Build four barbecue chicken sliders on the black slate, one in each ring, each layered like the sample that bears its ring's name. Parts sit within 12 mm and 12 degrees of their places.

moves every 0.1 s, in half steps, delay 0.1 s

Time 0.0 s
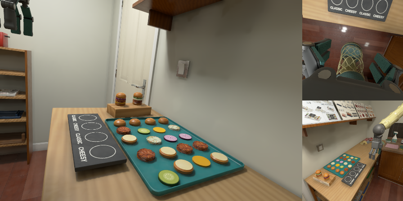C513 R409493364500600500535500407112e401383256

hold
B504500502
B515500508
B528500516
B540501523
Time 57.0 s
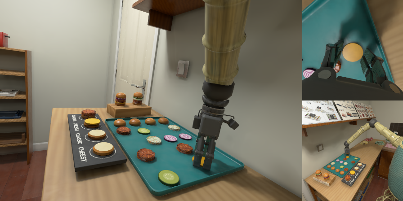C513 R552569368500600500470500405055e501435289

hold
R500496500
R500490500
R498476499
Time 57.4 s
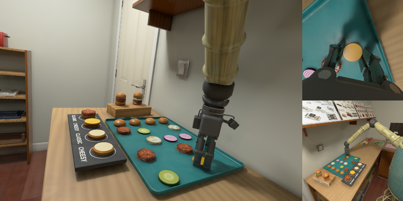C513 R552568368500600500470500405051e501435289

R491464500e492480485
R462458496500494500500e484464478
R429460489500488500500e475450474
R409466485500480500500e470446471
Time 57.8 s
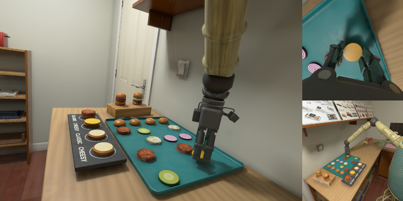C513 R549562368500600500472500404051e499430286

R400470485500472500500e472450472
R397476486500468500500e472454475
R397478486499470502500e472458477
R398482484497470501500e473464477
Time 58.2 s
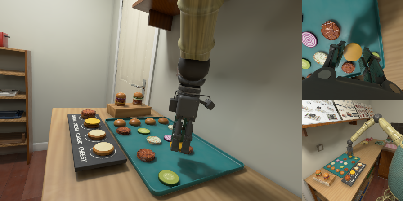C513 R525555364501600501493501400051e490416279

R398482484499470502500
R398484484499470502500
R398486484499468502500e475468487
R395488485499468502500e477472488
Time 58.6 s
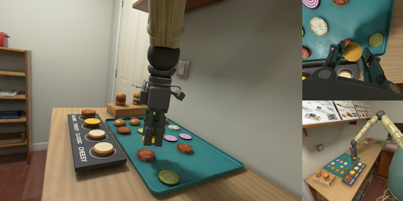C513 R503551360501600500516500401051e484408276

R398490484499470502500e477474493
R406496486499470502500e481480497
R419500488499470502500e487486503
R443504493500476500500e494494504
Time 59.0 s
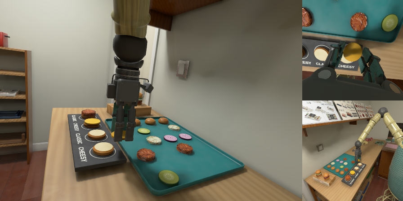C513 R482550357500600500538500408051e479403275

R463506497500484500500
R481508497499492502500
R494506499
hold
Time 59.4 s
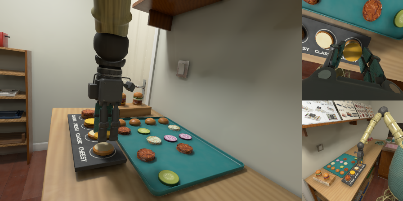C513 R475551356500600500547500412051e479403277

hold
hold
R500512500
R502526501
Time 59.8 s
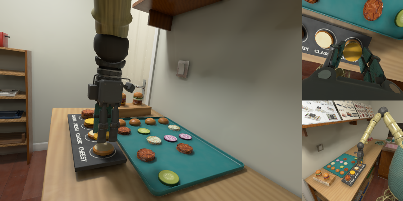C513 R475552356500600500547500412051e479403277

R502534501
R499532502
R500520500
R500508500500500500520e505506503
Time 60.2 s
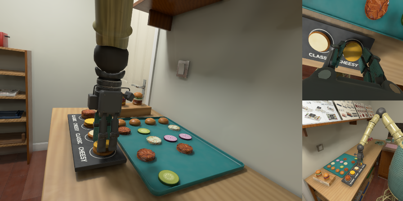C513 R476559356500600500547500412051e481405283

Re505504498
hold
hold
hold
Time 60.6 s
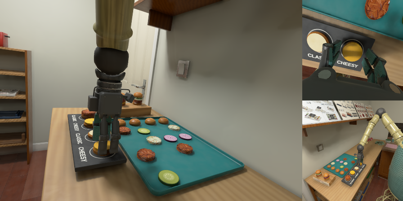C513 R476559356500600500547500412071e482406283

R500496500
R502492501
R507484504
R519476507
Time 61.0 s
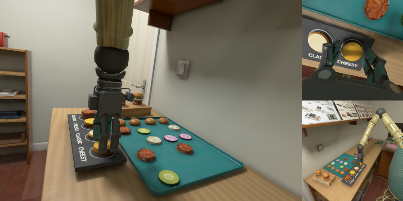C513 R476557357500600500547500412071e481405281

R546476515e514512469
R574482522e523526472
R590494526e531534482
R594504527e532538494
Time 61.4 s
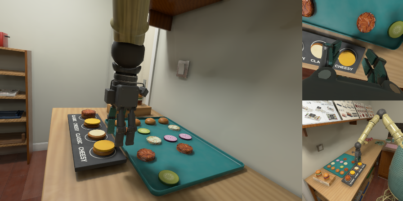C513 R488553360500600500547500412071e484408276

R583510526e529538504
R568518521e527534509
R546520515
R525520508
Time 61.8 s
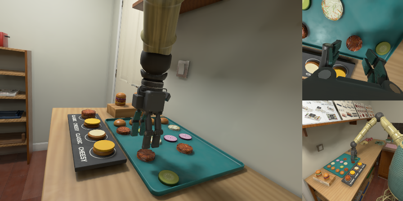C513 R505556365499600500547500412071e491417276

R507514504
R501506503
hold
hold
